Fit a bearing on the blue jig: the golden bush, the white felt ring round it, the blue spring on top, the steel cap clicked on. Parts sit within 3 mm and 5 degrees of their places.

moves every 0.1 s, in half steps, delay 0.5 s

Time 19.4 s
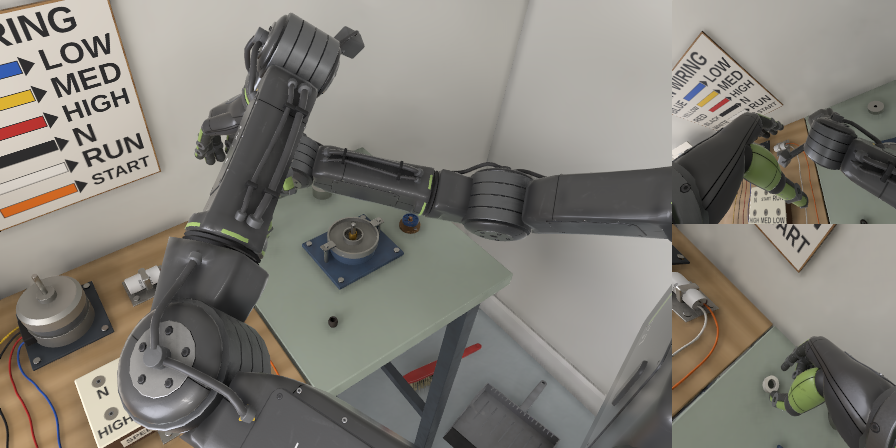C544 R465662415500600500429500571022t515521625i515573626m507543574r490540566l479539559e558620383 L474607386500600499577499436096t515512623i521394624m504394625r487393622l472396602e475587301

R504514498
R503508499
hold
hold
Rt500506500i500494500
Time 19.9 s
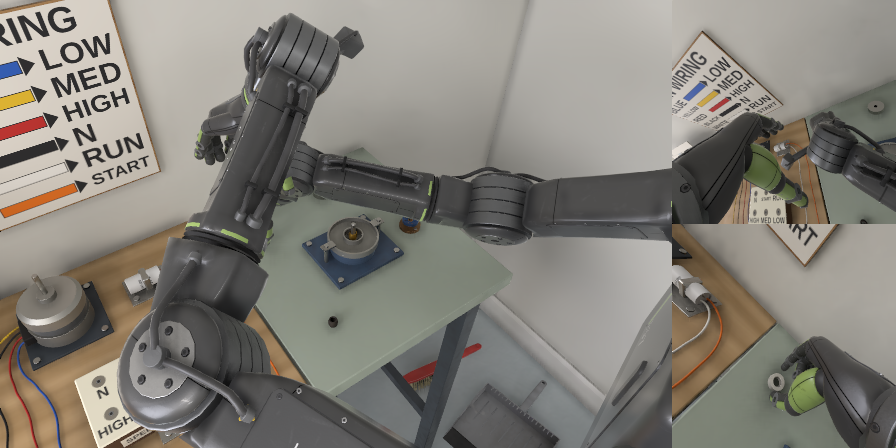C544 R465666414500600500429500571022t515521625i515573626m507543574r490540566l479539559e558622382 L474607386500600499577499436096t515512623i521394624m504394625r487393622l472396602e475587301

hold
Ri500493500
Rt500505500i501492500
Rt500505500i501492500
Rt500503499i501494498
Rt500507498i501491497m500500497r500501498l500500498
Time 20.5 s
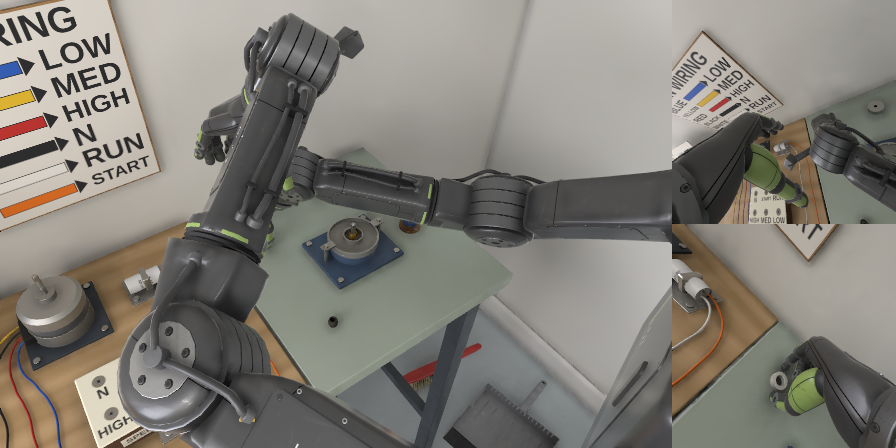C544 R465668414500600500429500571020t515522625i515572626m507543574r490540566l479539559e558622382 L474607386500600499577499436096t515512623i521394624m504394625r487393622l472396602e475587301

Rt501509497i502490496r500500497
R502496497t501511497m500500497r500500497l501500497
R502482497t501510498i501491498m500500497r500500497
R507464497500502500500m500500497r500500497l501500498e501490513
R529456495m500500497r500500497l500500498
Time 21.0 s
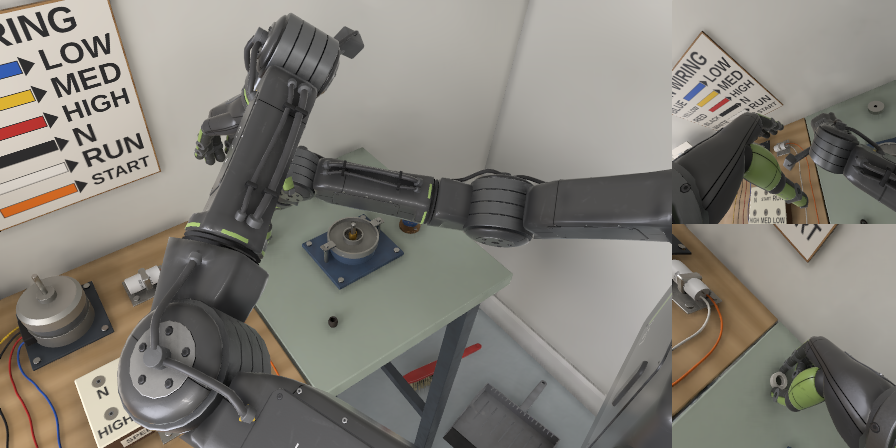C544 R465668414500600500429500571013t515527625i515565626m507544574r490540566l479539559e558622382 L474607386500600499577499436096t515512623i521394624m504394625r487393622l472396602e475587301

R558456492500504500500
R577460488500504500500m500500497r500500497l500500498
R584458488500504500500
R587460488500504500500m500500497r500501498l500501498
R589462489498504499500
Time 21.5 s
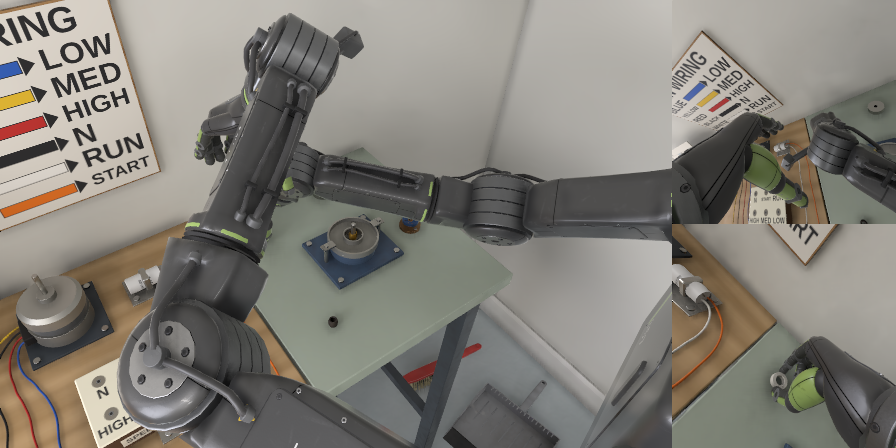C544 R466663414500600500430500571011t515528624i515564626m507544569r490540561l479539556e561622384 L474607386500600499577499436096t515512623i521394624m504394625r487393622l472396602e475587301

R590466487498504499500m500500497r500501499l500501498
R589468489
R579480489m500501498r499501499l500501499e556510517
R563490491e548506515
R540502493
